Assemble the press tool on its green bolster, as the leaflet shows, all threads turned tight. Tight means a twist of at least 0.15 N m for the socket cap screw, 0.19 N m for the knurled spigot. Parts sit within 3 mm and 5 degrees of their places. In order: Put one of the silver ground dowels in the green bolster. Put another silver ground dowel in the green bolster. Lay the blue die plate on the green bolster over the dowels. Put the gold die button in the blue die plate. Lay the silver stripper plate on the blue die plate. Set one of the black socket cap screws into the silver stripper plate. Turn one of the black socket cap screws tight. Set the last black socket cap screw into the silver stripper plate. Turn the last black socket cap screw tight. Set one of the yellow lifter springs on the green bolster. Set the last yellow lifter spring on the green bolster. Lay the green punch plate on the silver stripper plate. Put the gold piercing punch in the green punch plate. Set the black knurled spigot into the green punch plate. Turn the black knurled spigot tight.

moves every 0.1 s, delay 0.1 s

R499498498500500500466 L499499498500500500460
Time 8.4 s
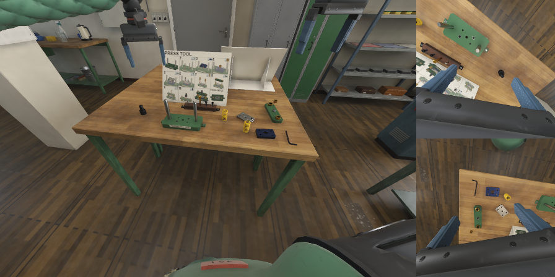C543 R582526371500600500402500478110e671485282 L442545407500600500402500479110e356508316

R498501499500506500500 L502504503500499500460
R496506501500515500500 L507513509500497500460
R494513504500526500500 L514525517500495500460
R492517505500535500500 L519533524500493500460
R491520506500542500500 L523540528500492500476e528517529
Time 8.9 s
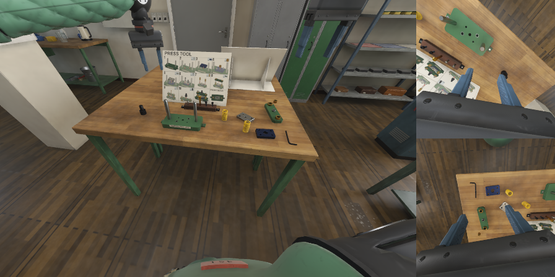C543 R580530373500600500400500505076e669482282 L446552413500600500404500474039e359510320

R491521506500543500500 L523540529501492500500e529517528
R490522505501545500500 L524541529501492500500e531520529
R490524505501544500500 L523539529501492500500e532524529
R490530505501544500500 L523541529501492500500e534524528
R491538506500544500500 L523542529501492500500e535525527
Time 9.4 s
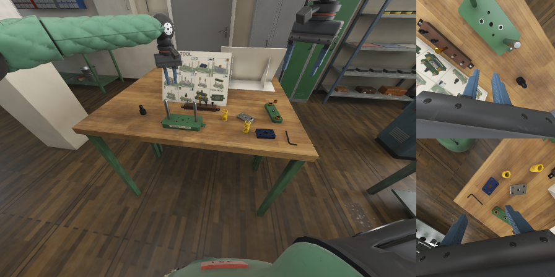C543 R576543376500600500432500573076e659469281 L458573428500600499408499460026e372519332

R491545506500542500500e482492527 L524541530501492500500e538525527
R492550505500537500500e487500532 L523539529501492500500e538526525
R495554503500529500500e497513536 L520533524501493500500e534524521
R495553502501522500500e498516537 L515524517501495500500e528520516
R495554500501517500500 L508513510501497499500e519514511
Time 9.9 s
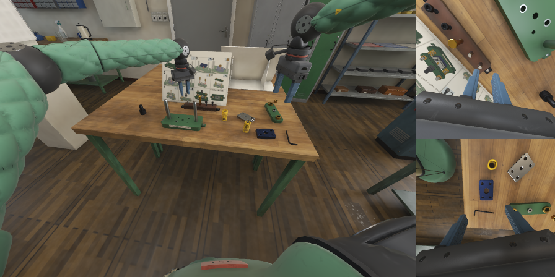C543 R572568379500600499490501599076e651464290 L470593442499600499414499448026e388529343

R496554499501513500500 L503505503
R497553499501509500500
R498551499501505500500
R499545500
R500534499500501501500
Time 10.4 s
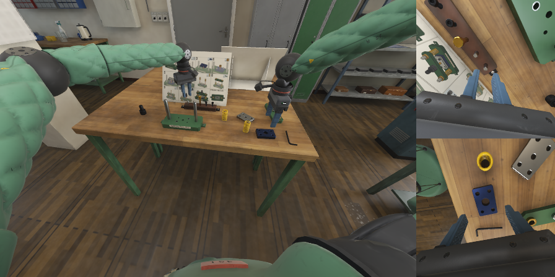C543 R571596380501600500508500600076e647469305 L471596444500600500415500447026e391532345

R500520499
R500506498
R499499498
hold
hold
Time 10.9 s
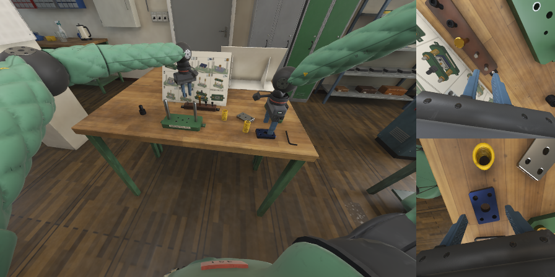C543 R571604380500600500508500600076e646472311 L471596444500600500415500447026e391531345

hold
hold
R499497498 L499497498
hold
L499497498
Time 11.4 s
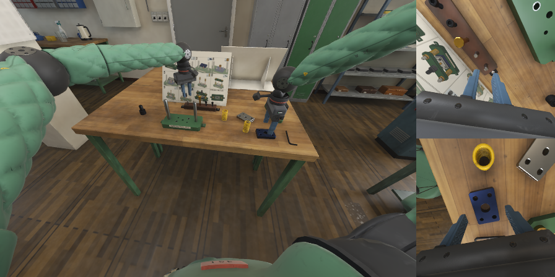C543 R571604379500600500508500600076e646472311 L471596444500600500415500447026e391532345

R499498499
hold
L499501499
L499506498
L499513498
L500516498
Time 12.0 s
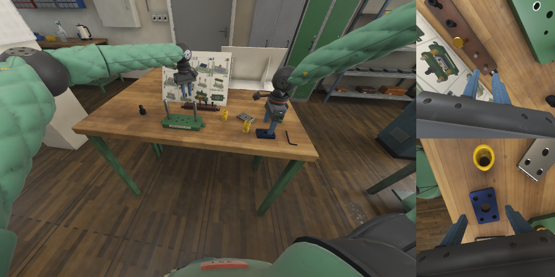C543 R571604380500600500508500600076e646472311 L471597444500600500415500447026e391532345

L500517499
L500515499
L499513498
L499506498
hold
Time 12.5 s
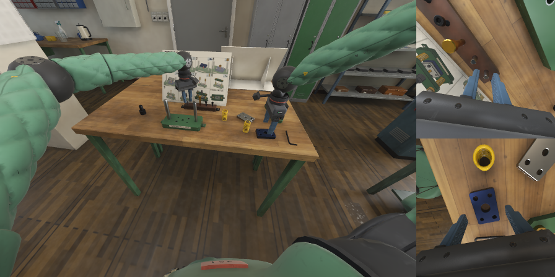C543 R571604380500600500508500600076e646472311 L472606443500600500415500447026e391537346

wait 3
L499498499
hold
hold
L499498499500499500474
hold
hold
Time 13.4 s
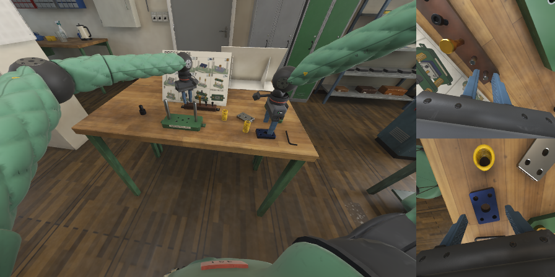C543 R571604380500600500508500600076e646472311 L471606444500600500416500446025e390537346

L499498498
hold
hold
L499497499
L499491499e509497503
L500484498e509495503
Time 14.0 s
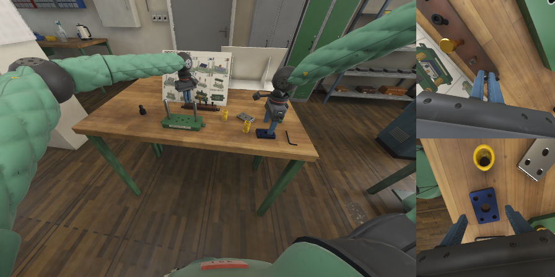C543 R571604380500600500508500600076e646472311 L471606443500600500416500446009e390537346

L500479495
L501481489500501500500
L502484474500502500500
L504488459500503500500e484493492
L506492448500503500500e480491489
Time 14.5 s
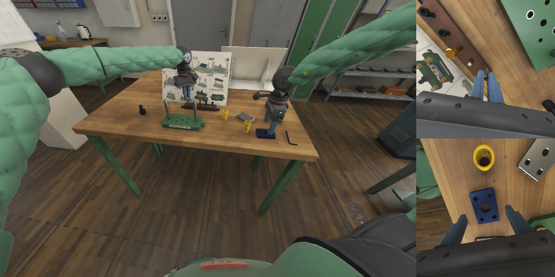C543 R571604379500600500508500600076e646472310 L472598437500600500415500448009e387532343

L507495443499504500500
L507499442499504500500
L506502446499504500500e483501491
L505507458e490503495
L503509473e496506499
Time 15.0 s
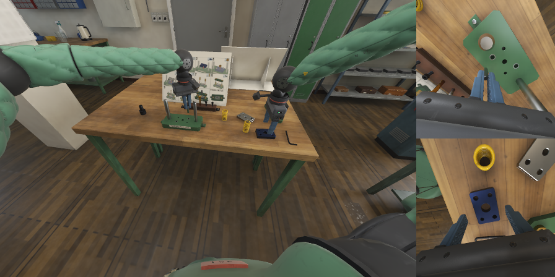C543 R571604380500600500508500600076e646472311 L476597410499600501412500453009e375528336

L502507486499501500500
L500502495
hold
hold
L499500498
L499502498
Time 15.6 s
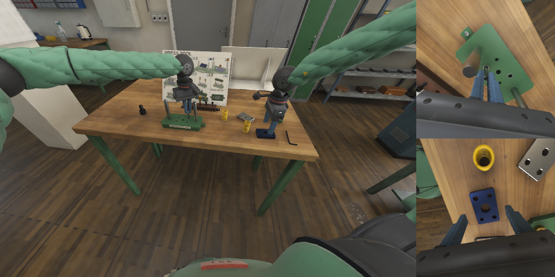C543 R571604380500600500508500600076e646472311 L476600405499600500411499454009e373528335

hold
L499501499
L499501499
L499501499
L499501499
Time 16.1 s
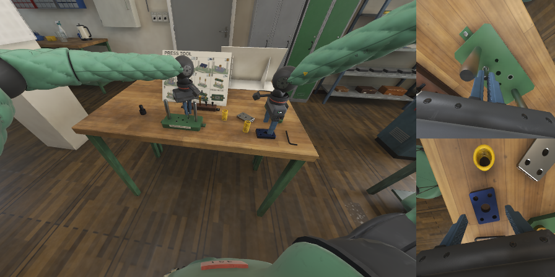C543 R571604380500600500508500600076e646472311 L476601405499600500411499454008e372529335

L499502499
hold
hold
hold
L499499499
hold
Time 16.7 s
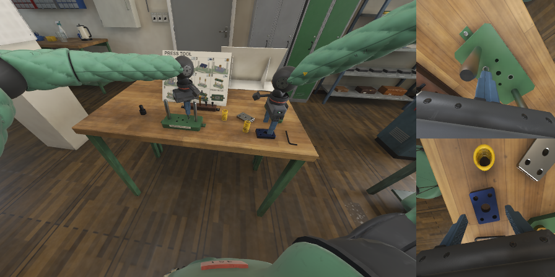C543 R571604380500600500508500600076e646472311 L476601406499600500411499454000e372529335

hold
hold
hold
L499499499500500500526
hold
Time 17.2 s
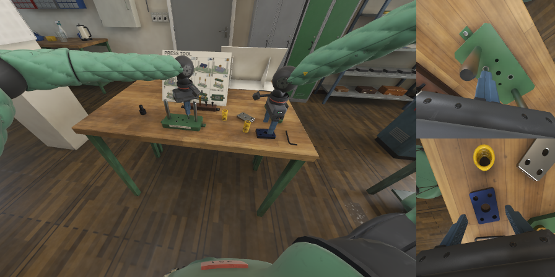C543 R571604380500600500508500600076e646472311 L476601405499600500411499454000e372529335

hold
hold
L500497499
L500490503501505500500
L501482509501513500500
